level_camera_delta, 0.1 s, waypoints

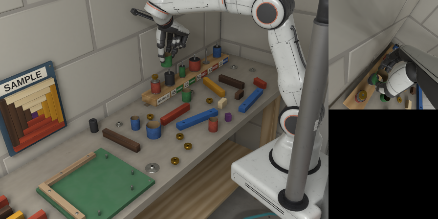R -25 644 1433, -13 99 6, 50 1 87, 39, tips 21 35 176, 34 95 178, 9 95 178, -14 60 80, -31 60 72. Base. Camera 832, -3 54 84, 100 5 0

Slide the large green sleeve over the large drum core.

R524510524500504499486t502519496i499488497m500491497r500500500l501500500 B500501500
